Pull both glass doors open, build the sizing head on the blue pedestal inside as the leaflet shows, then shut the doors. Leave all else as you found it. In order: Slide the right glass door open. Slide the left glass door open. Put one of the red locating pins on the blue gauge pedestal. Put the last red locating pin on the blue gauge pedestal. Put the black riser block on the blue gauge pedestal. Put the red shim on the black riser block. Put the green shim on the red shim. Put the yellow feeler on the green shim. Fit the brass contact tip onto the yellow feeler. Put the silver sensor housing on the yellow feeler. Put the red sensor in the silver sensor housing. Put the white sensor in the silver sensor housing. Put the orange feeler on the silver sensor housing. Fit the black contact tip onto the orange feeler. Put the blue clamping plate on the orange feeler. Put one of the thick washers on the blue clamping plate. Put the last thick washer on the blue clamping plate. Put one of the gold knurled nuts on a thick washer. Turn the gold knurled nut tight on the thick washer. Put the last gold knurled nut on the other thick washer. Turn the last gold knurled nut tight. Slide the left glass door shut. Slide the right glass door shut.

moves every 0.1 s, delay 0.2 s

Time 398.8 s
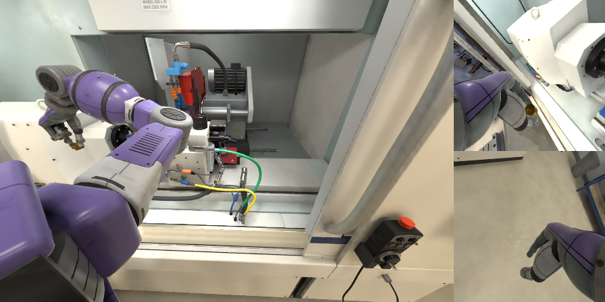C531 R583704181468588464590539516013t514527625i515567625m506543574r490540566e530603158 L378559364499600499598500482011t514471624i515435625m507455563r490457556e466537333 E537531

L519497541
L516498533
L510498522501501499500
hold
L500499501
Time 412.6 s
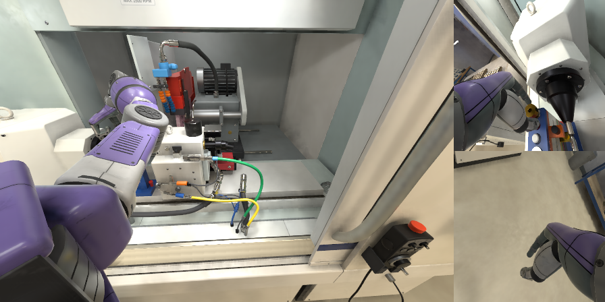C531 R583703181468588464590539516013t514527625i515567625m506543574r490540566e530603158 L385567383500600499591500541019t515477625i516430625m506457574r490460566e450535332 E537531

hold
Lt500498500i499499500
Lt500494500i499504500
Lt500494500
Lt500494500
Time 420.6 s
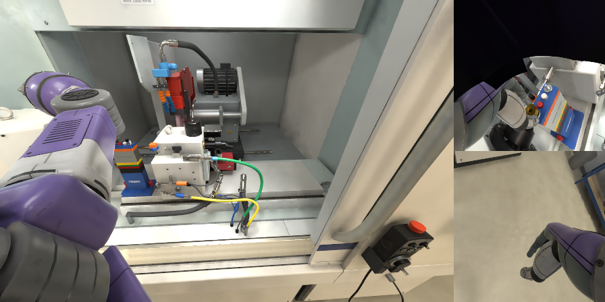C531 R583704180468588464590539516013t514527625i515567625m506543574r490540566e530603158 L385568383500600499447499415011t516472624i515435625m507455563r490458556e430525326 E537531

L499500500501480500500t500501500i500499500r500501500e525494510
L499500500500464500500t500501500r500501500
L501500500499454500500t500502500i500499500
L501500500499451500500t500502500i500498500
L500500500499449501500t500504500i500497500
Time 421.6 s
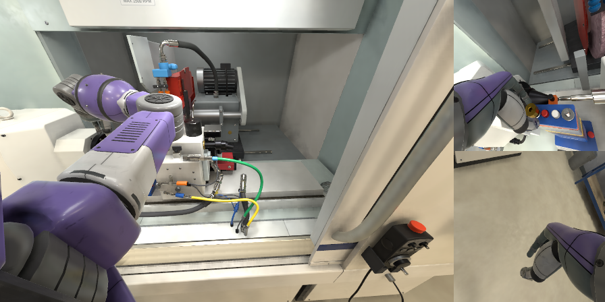C531 R583704181468588464590539516013t514527625i515567625m506543574r490540566e530603158 L385568383501600500570500428018t515477624i515430626m507456567r490459560e466531333 E537531

L500500501499450500500m500500505r500501504
L500500501500449500500m500500502
L499500500500451501500m500500502
L499500501500455501500
L499500500500463500500
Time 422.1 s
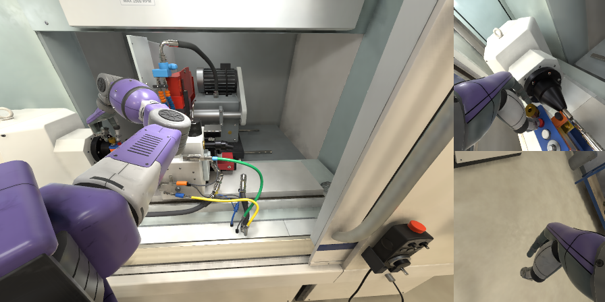C531 R583704181468588464590539516013t514527625i515567625m506543574r490540566e530603158 L385568383500600500600500509019t515477624i516429626m506457573r490460566e462538333 E537531

L499500499500480500500
hold
hold
hold
Lt499495500i499506500
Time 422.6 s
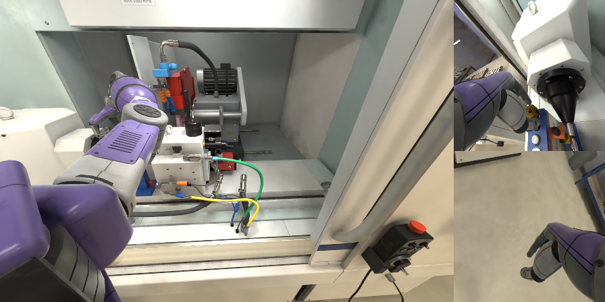C531 R583704181468588464590539516013t514527625i515567625m506543574r490540566e530603158 L385568383500600500591501541019t515477624i516429626m506457574r490460566e451535333 E537531

hold
Lt500496500i500506500
Lt500501500i501507500
Lt500499500i500503499
Lt501494499i501507498m500500499
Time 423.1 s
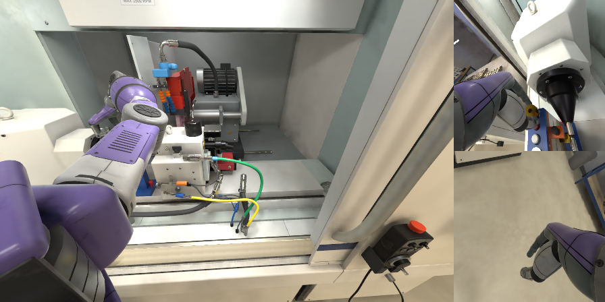C531 R583704181468588464590539516013t514527625i515567625m506543574r490540566e530603158 L385568383500600500591500541013t515474624i515435626m506457574r490460566e451535333 E537531

Lt501489497i501510496m500500497r500500497
Lt501487497i502512497
L501500501500507500500m500500497r500500497
L501500501501523500500m500500497r500500497e530508503
L501500501501537500500i502512496m500500497
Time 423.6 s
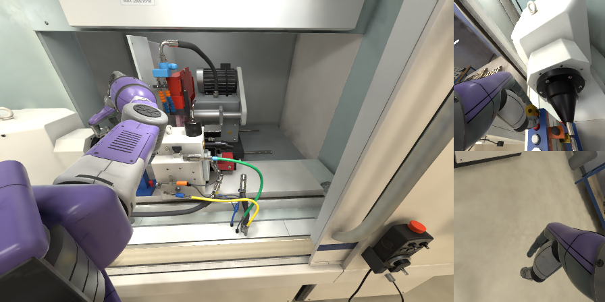C531 R583704181468588464590539516013t514527625i515567625m506543574r490540566e530603158 L385568383500600500593500538011t515473624i515437626m506457571r490460563e452535333 E537531

L501500500500546500500m500500497r500500497
L501500500499549501500
L500500500500551501500m500500497r500499497
L500500500500551500500
L500500500500551500500m500500497r500499498e492473500
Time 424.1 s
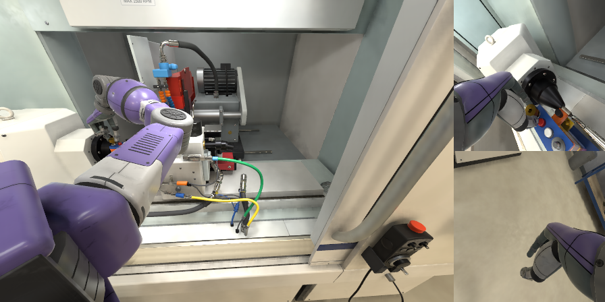C531 R583704181468588464590539516013t514527625i515567625m506543574r490540566e530604158 L385568384500600500592500462011t515472624i516436626m506456567r490460559e468536333 E537531

L500500500500552500500
L500499499500552500500m500499498r500499499
L500499499501552500500
L500500500501552500500
L500499500500551500500m500499499r500499499
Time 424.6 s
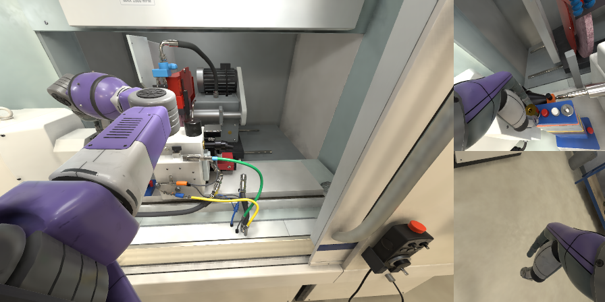C531 R583703180468588464590539516013t514527625i515567625m506543574r490540566e530603158 L385568383500600500526500404011t516472624i515436625m506456563r490458556e456525332 E537531

L500499499500551500500
L499500499500548499500
L500500499500532499500
L500500498
hold
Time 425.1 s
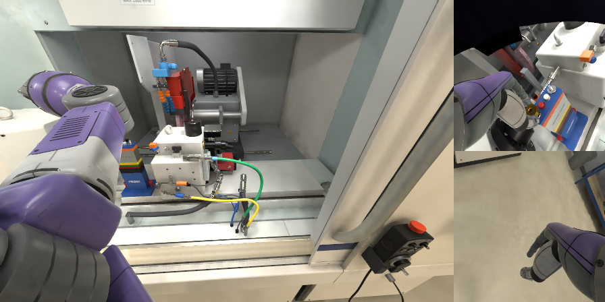C531 R583703181468588464591539516013t514527625i515567625m506543574r490540566e530603158 L385568383500600500449500414012t517472624i516436625m507455562r490457556e431524326 E537531

L500499499499500500500
hold
hold
L499500499t500491498i501510498
L499500499500496500500t500497499i501504499e505496501
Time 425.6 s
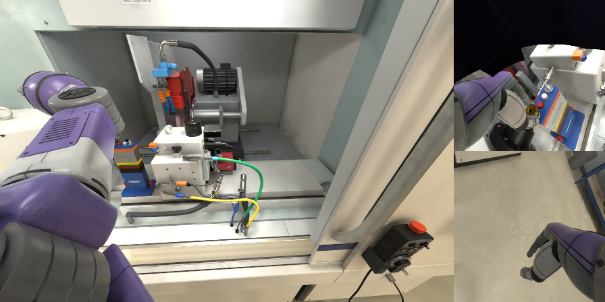C531 R583703180468588464590539516013t514527625i515567625m506543574r490540566e530603158 L385568383500600500447500415012t516472624i515436625m507455562r490457556e430525325 E537531

L499500499500481500500t500501500i500500499e525494509
L499500500500465500500t500502500i500499500
L500500500500454501500t500503500i500499500
L501499500500451501500t500503500i500499500
L501500500500450500500t500504500i500497500e551506508
L500500500499449500500t500502500
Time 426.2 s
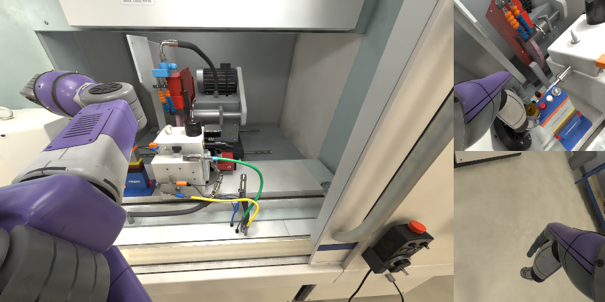C531 R583703180468588464590539516013t514527625i515567625m506543574r490540566e530603158 L385568383500600500496500400015t516474624i515433626m506455562r490457555e450524331 E537531

L500500500499448500500m500501502r500501502
L501500501499449501500m500501505r500501505
L501500501500449501500m500501506r500502507
L500500502500449501500m500500506r500502506
L500500502499450501500m500500506r500501505
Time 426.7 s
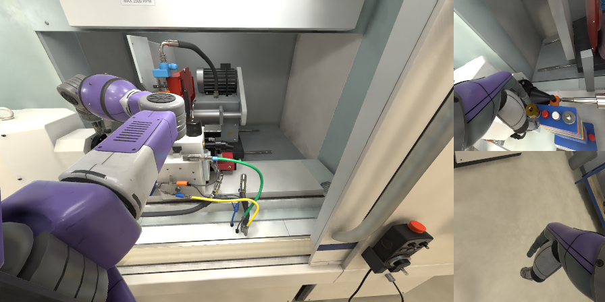C531 R583704181468588464590539516013t514527625i515567625m506543574r490540566e530603158 L385568383501600500576499435019t515477624i515430626m507456566r490458559e468532333 E537531

L500501501499449500500m500500502
L499500500500451500500m500500502r500500502
L499500501500453500500m500500502
L499500500500464501500r500500501
L499500499500481501500
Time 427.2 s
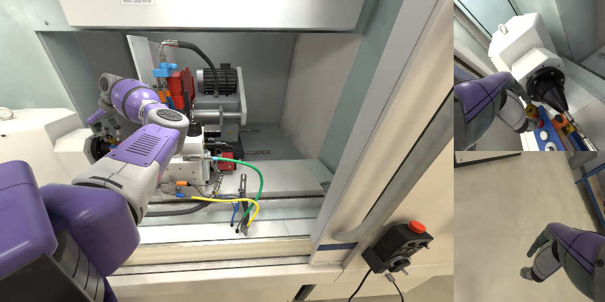C531 R583704181468588464590539516013t514527625i515567625m506543574r490540566e530603158 L385568383500600500599500517019t515477624i515430626m507456572r490460565e457537333 E537531

Lm500500501
hold
hold
Lt500495500i500507499
hold
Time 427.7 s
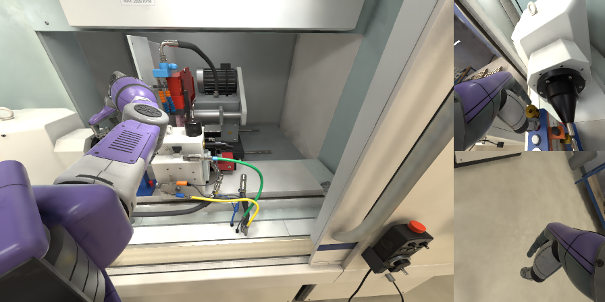C531 R583704181468588464590539516013t514527625i515567625m506543574r490540566e530603158 L385568383499600500592501540019t515477624i515430626m507456574r490460566e451535333 E537531

Li500506500
Lt499500500i499500500
Lt500496499i500504499
Lt500491498i501508497m500500497r500500497
Lt501488497i502511497
Lm500500497r500500497
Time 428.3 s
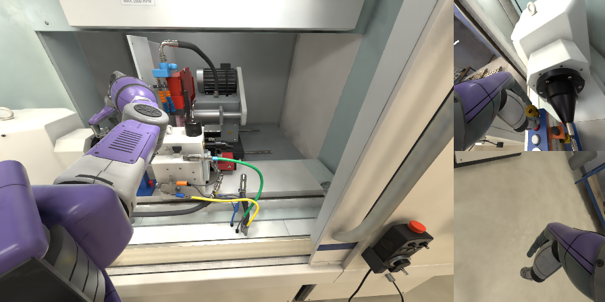C531 R583704181468588464590539516013t514527625i515567625m506543574r490540566e530603158 L385568383500600500592500540013t515474624i515436625m507456573r490460565e451535333 E537531

L501500500500509499500m500500497r500500497
L500500500500525499500m500500497r500500497e532508503
L501500500500539500500m500500497r500500497
L501500500500546501500m500500497r500500497
L500500500500550500500
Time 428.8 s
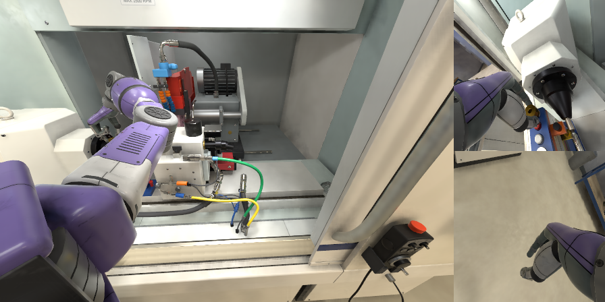C531 R583703180468588464590539516013t514527625i515567625m506543574r490540566e530603158 L385568383501600500599499511012t516473624i515436625m507456568r490460560e461537333 E537531

L500500500500550500500t499490498i501511497m500500497r500499498e514480498
L500500499500551500500
L500500499500552500500m500500497r500499498
L500500499500552500500
L499500499501552500500
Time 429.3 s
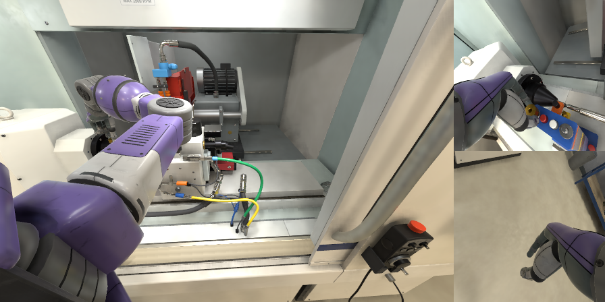C531 R583704181468588464590539516013t514527625i515567625m506543574r490540566e530603158 L385568383500600499572499430011t516472624i515435625m507456564r490459557e466529333 E537531

L499500499501553500500m500499499r499498499
L499500499500553499500e450487493
L499500500500552499500
L499500500500551499500
L498500499500547499500
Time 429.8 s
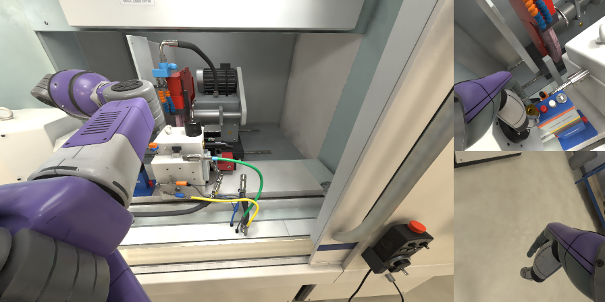C531 R583703180468588464590540516013t514527625i515567625m506543574r490540566e530603158 L385568383499600500489500401012t516472624i515436625m507455562r489456555e446521330 E537531

L499500498500530499500
hold
Lt497490497
L499500499
hold
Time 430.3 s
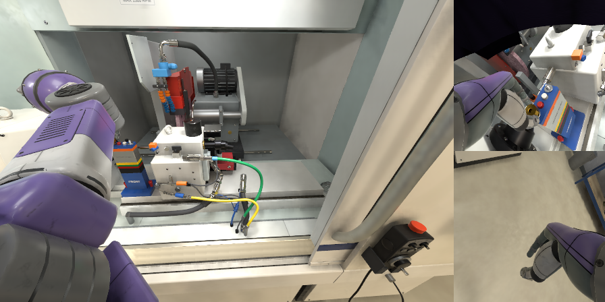C531 R583703180468588464590539516013t514527625i515567625m506543574r490540566e530603158 L385568383500600500447500415012t516472624i515435625m507455562r489456555e430523325 E537531

Lt499493498i502509498
Lt500498499i501503499
L498501500499496500500t500501500i500499500
L498501500499481500500t500501500
L499500500500465500500t500502500i500499500e544493514
L502500500500455500500t500503500i500498500
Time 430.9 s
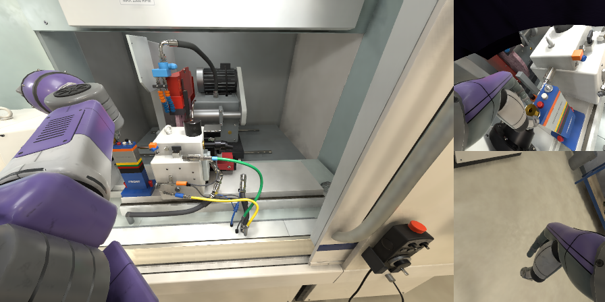C531 R583703180468588464590539516013t514527625i515567625m506543574r490540566e530603158 L385568383500600500451500413014t516473624i515433626m507455562r489456555e433523326 E537531

L502499499499451500500t500503500i500497500
L501500500499449501500m500500501r500501501e552506509
L500500500499449501500m500501505r500502505
L501500501500448500500t499501500m500502507
L501500501500449500500m499502508r501501505
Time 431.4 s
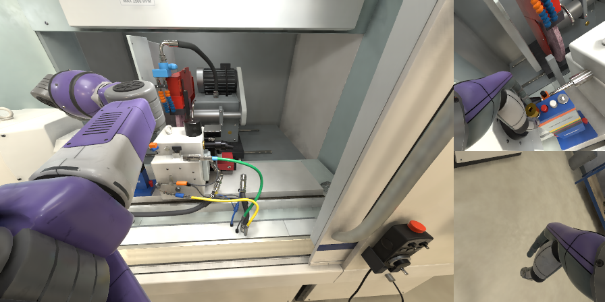C531 R583704181468588464591539516013t514527625i515567625m506543574r490540566e530603158 L385568383500600500530500405018t516476624i515430626m507455563r489457556e459524332 E537531

L500500501500450501500m499500506r501501505
L500500501499449501500m499500505r501501505
L500500502499448501500m500500502r500501504
L500500501499449500500m500500502
L499501500500451500500
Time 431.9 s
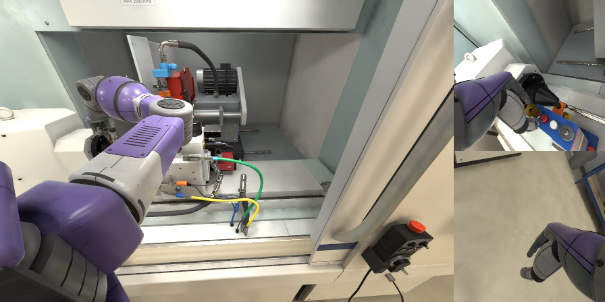C531 R583704181468588464590539516013t514527625i515567625m506543574r490540566e530604158 L385568383501600500594499465018t515477624i515430626m506457573r490459565e467535333 E537531

L499501500500453500500
L499500500500465501500
L500500500500482500500
L501500500
hold
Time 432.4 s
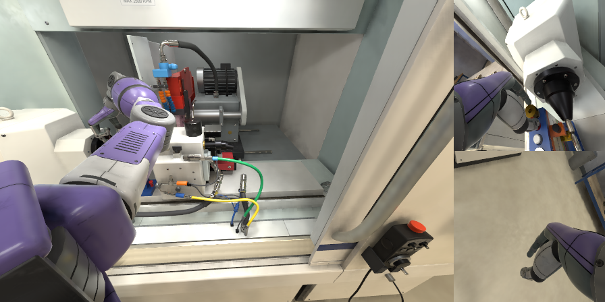C531 R583704181468588464590539516013t514527625i515567625m506543574r490540566e530603158 L385568383499600500592501538018t515477624i515430626m506457574r490460566e452535333 E537531

hold
Lt500496501i500506500
hold
Lt500495500i500506500
Lt500499500i500506500
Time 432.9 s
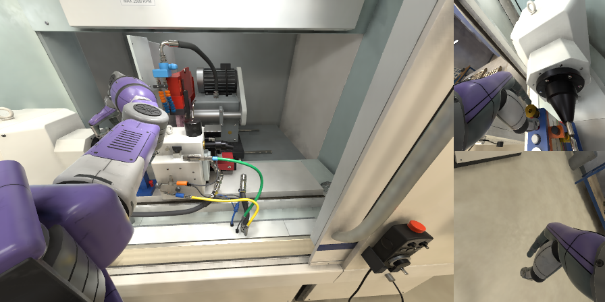C531 R583704181468588464590539516013t514527625i515567625m506543574r490540566e530603158 L385568383500600500592500540016t515475625i515432626m506457574r490460566e452535333 E537531

Lt500496499i500504499
Lt500491498i501508498m500500498r500500499
L500500500t501487497i502511496m500500497r500500497
Lt501486496i502512496m500500497
L500500500500510500500i502513496m500500497r500500497
L500499501500526500500m500500497r500500497e534507503
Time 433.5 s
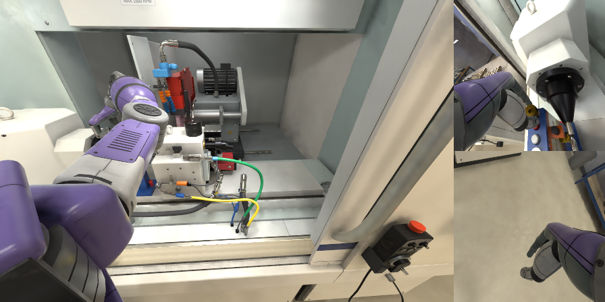C531 R583704181468588464590539516013t514527625i515567625m506543574r490540566e530604158 L385568383500600500592500540011t515473625i516436626m506457572r490460564e452535333 E537531

L500499500500540500500t501487497m500500497
L500499500500547501500m500500497r500500497
L500499500501551501500
L500499500501551501500m500500497r500499497
L500499499500552500500e499471498
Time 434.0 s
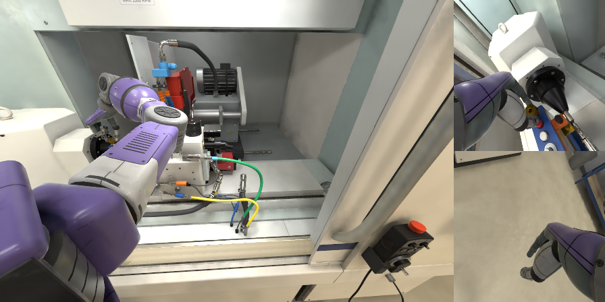C531 R583703180468588464590539516013t514527625i515567625m506543574r490540566e530603158 L385568383501600500599499484011t516473624i516436625m506457568r490460560e467535333 E537531

L500500499499551501500m500500497r500499498
L499500499500551501500
L499499500500551500500
L499499500500552500500t499487497m500499499r500499499e454483495
L499500500500552500500
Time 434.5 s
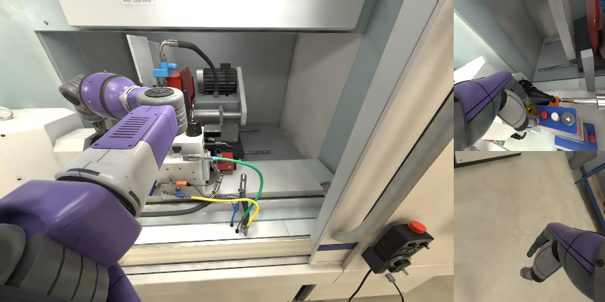C531 R583703180468588464590539516013t514527625i515567625m506543574r490540566e530603158 L385568383500600500548500412011t517472625i516436626m506457564r490459557e459523332 E537531

L500499499500552500500
L499499499500551499500
L499500499500545499500
L499500498499528500500
L500500498499511500500
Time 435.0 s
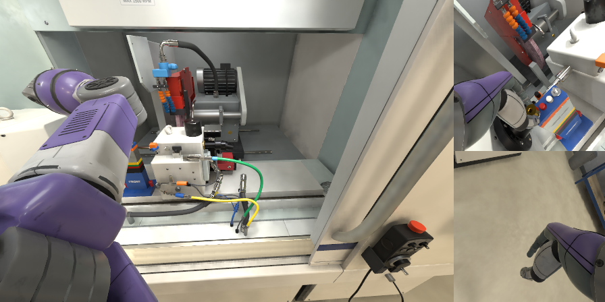C531 R583704180468588464590539516013t514527625i515567625m506543574r490540566e530603158 L385568384500600500462500408011t517473625i516436626m506456563r490458556e433522326 E537531

Lt497488496m500499499r500499500
hold
hold
Lt498489497i502512496
Lt499495499i501506499
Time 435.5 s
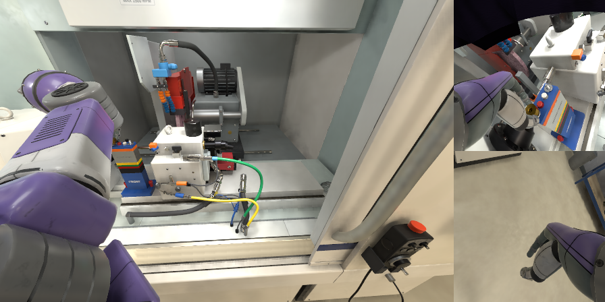C531 R583703180468588464590539516013t514527625i515567625m506543574r490540566e530603158 L385568383500600500447500415012t516472624i516436626m506455562r490457556e429523325 E537531

L499499499500496500500t500501500i500501500
L499499499500481500500i500499500e525492509
L500500500500465500500t500502500i500499499
L501500500499455500500t500503500i500499499
L501500500499450501500t501504500i500498500e554499512
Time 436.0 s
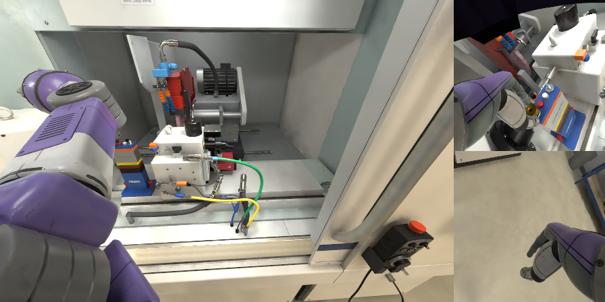C531 R583703180468588464590539516013t514527625i515567625m506543574r490540566e530603158 L385568383501600500462500407014t516473624i516433626m506455562r490457556e439520328 E537531

L500500500499449501500t500503500i500496500m500501505r500502504
L500500500500449501500m500502507r500501505
L500500500500449501500t499500500i500499500m500501508r500501505
L501500501500449500500t499500500m500500506r500501505
L501500501500449500500m500500505r500501505
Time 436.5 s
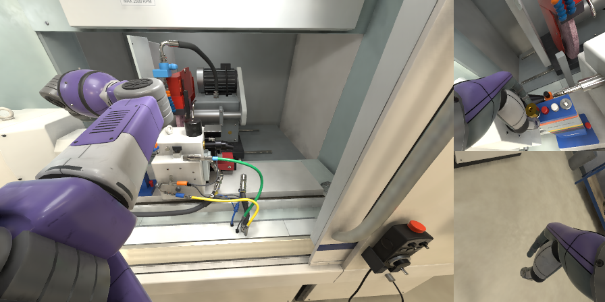C531 R583704181468588464590539516013t514527625i515567625m506543574r490540566e530603158 L385568383501600500547500412019t516477624i516429625m506456568r490458560e463524333 E537531

L500500501499449501500i499500500m500500502r500501504
L500500501499449501500m500500502
L500500501500450500500
L499500501500451500500
L499500501500453500500
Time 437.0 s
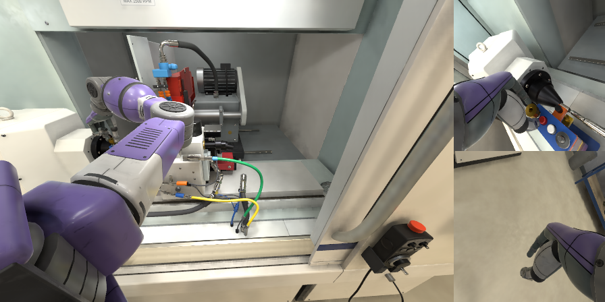C531 R583704181468588464590539516013t514527625i515567625m506543574r490540566e530603158 L385568383501600500598499482019t515477624i515429626m506456573r490459566e466536333 E537531

L499500500500464501500
L500500499500481500500
hold
hold
hold
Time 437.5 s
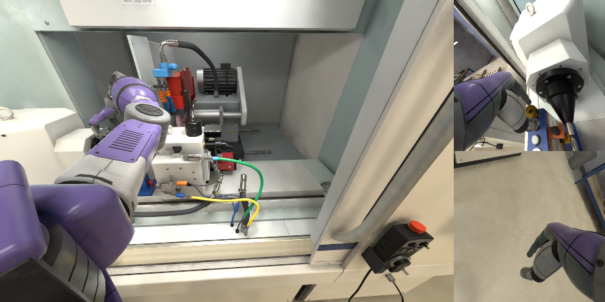C531 R583704181468588464590539516013t514527625i515567625m506543574r490540566e530603158 L385568383500600500592500540019t515477624i515429626m506456574r490459566e452534333 E537531

hold
Lt500497500i500504500
Lt499495500i500506500
L500500500i500506500
Lt500496500i501506500
Lt500501500i500504500
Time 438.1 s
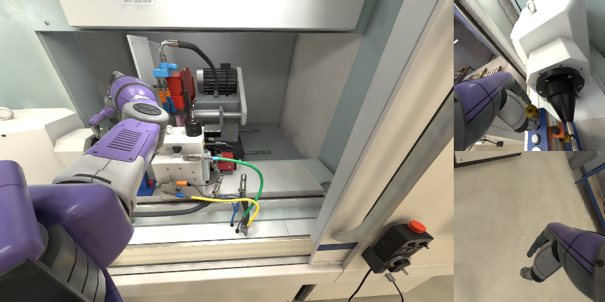C531 R583704181468588464590539516013t514527625i515567625m506543574r490540566e530603158 L385568383500600500592500540014t515474624i515433626m506456574r490459566e452534333 E537531

Lt501496499i501505499
Lt501491498i501509497m500500497r500500498
Lt501487497i502511496r500500497
L500500501500503500500m500500497
L500500501500518500500t501487497i502511497m500500497r500500497e525504503
L500500500500534500500m500500497r500500497
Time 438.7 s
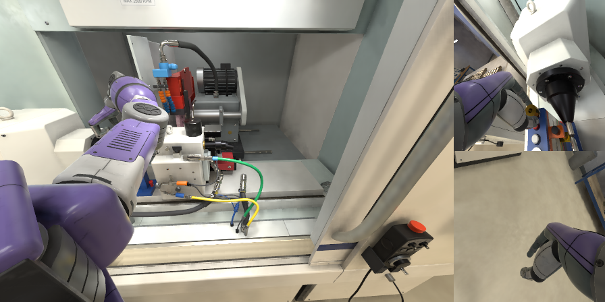C531 R583704181468588464590539516013t514527625i515567625m506543574r490540566e530603158 L385568383501600500592499539011t515473624i515436625m507456571r490459563e452534333 E537531

L501500500500544501500m500500497
L500500500501549501500i501512497m500500497r500500497
L500500500500551501500
L500500499500551501500m500500497r500499497e505472498
L499500500500551500500
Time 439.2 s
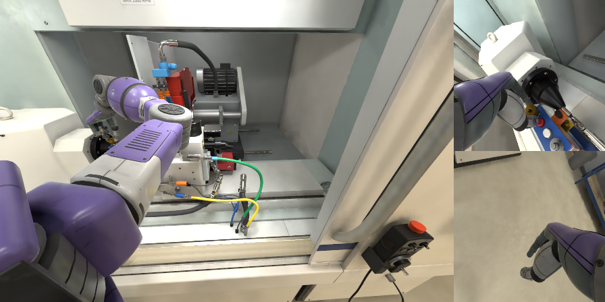C531 R583703180468588464590539516013t514527625i515567625m506543574r490540566e530603158 L385568383501600500594499466011t515472624i515436626m507456567r490459559e468533333 E537531

L499500499500550500500m500500497r500499498
L500500500500552501500
L500500500500552501500
L499500500500552500500i502513496m500499499r500499499e453487493
L499500499500552500500
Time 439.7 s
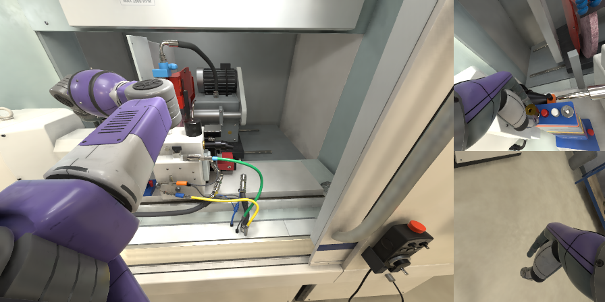C531 R583704181468588464590539516013t514527625i515567625m506543574r490540566e530603158 L385568383500600500532500405011t516472624i515436626m507456563r490458556e458520332 E537531

L499500499500552499500
L499500499499550500500
L500500498499537500500t498488497
L500500498500519500500
hold
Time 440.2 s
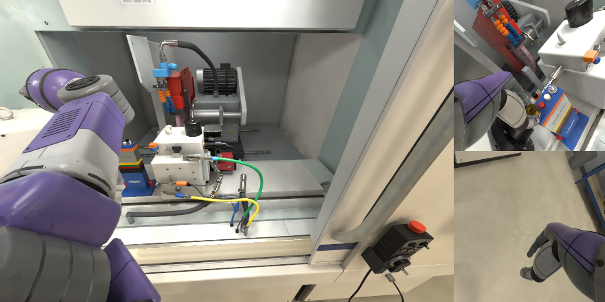C531 R583703180468588464590539516013t514527625i515567625m506543574r490540566e530603158 L385568383500600500451500413011t517472625i515436626m507455563r490457556e432521325 E537531

hold
hold
hold
Lt499492498i501509498
L499500499499496500500t500498499i501503499
L499500500499481500500t500501500i500499500e522492508
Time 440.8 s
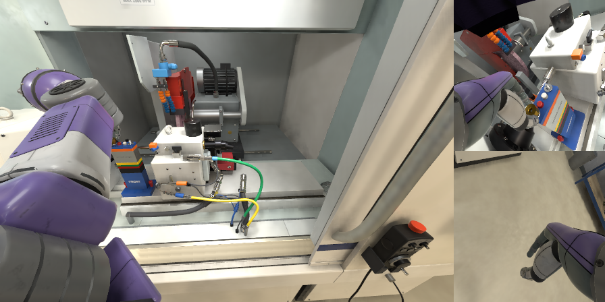C531 R583703180468588464590539516013t514527625i515567625m506543574r490540566e530603158 L385568383500600500447500415011t516472624i515435626m507455563r490457556e430521325 E537531

L499500500499464500500t500502500
L501500500500454500500t500503500i500499500
L501500499500451500500t500503500i500498500
L501500500500450500500t500504500i500495499m500501502r500501502e551504509
L500500500499449500500t500502500i500497499m500501506r500501505
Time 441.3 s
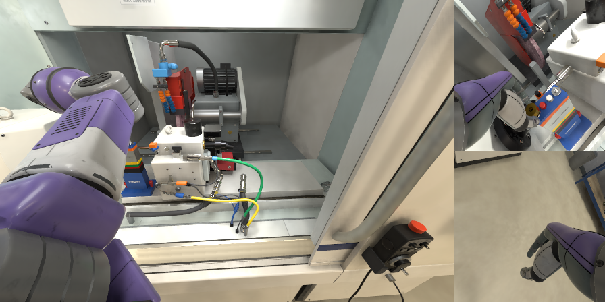C531 R583703180468588464590539516013t514527625i515567625m506543574r490540566e530603158 L385568383501600500495500400015t516474624i515433626m507455563r490457556e449519330 E537531

L500500500499449501500i500498500r500502508
L501500501499450501500m500500506r500502506
L501500502500449501500m499500506r500501505
L500500502500449501500i500501500
L500500501500449501500r500500502
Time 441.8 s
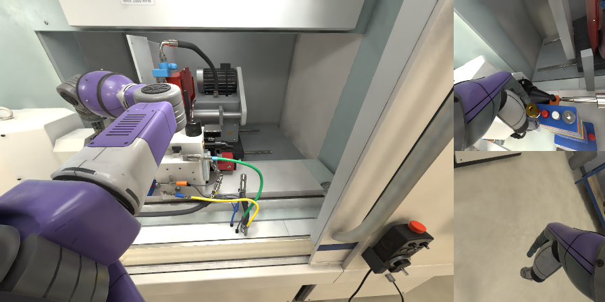C531 R583703180468588464590539516013t514527625i515567625m506543574r490540566e530603158 L385568383501600500575499434019t515477624i515429626m507456570r490460563e468528333 E537531

L500500501500449500500m500500502
L500501500500450500500
L499501500500452500500
L499500500500464500500
L499500499500482500500
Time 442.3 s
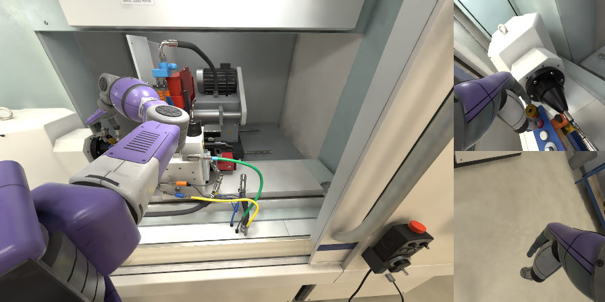C531 R583703180468588464590539516013t514527625i515567625m506543574r490540566e530603158 L385568383500600500599500517019t515477624i515429626m506457574r490460566e458536333 E537531

hold
hold
hold
Lt500495500i500506500
hold
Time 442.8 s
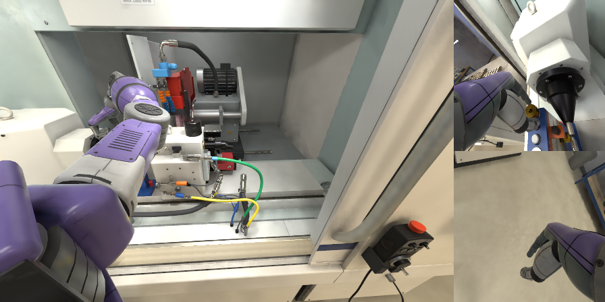C531 R583703180468588464590539516013t514527625i515567625m506543574r490540566e530603158 L385568383500600500592500540019t515477624i515429626m506457574r490460566e453534333 E537531

Li500506500
Lt499501500i500506500
L500500500500499500500t499498499i500504499
Lt500493499i501507498m500500498r500500499
L500500500500500500500t501488497i502510496m500500497r500500497
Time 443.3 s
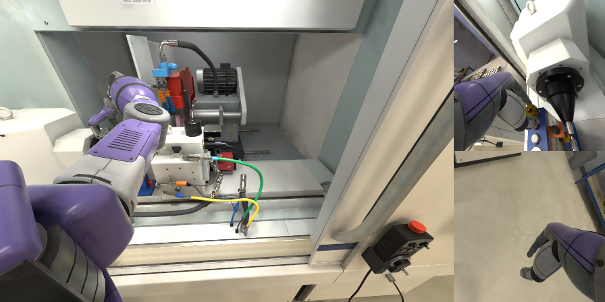C531 R583703180468588464590539516013t514527625i515567625m506543574r490540566e530603158 L385568383500600500592500540014t515475625i515435626m506457574r490460566e452534333 E537531

Lt501487497i502511497
L500500501500510500500t501487497i502512497m500500497r500500497e514500501
L500499501500526500500m500500497r500500497
L501499500500540500500m500500497
L501500500500547500500m500500497r500500497
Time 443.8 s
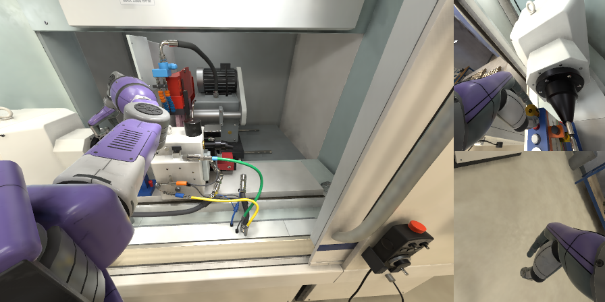C531 R583703181468588464591539516013t514527625i515567625m506543574r490540566e530603158 L385568383501600500595499531011t515473624i516436626m506456571r490460562e458535333 E537531

L500500500500550500500
L500500500500550501500m500500497r500499497e512474497
L500499500500552501500
L500500500500552500500m500500497r500499498
L500500500500551500500
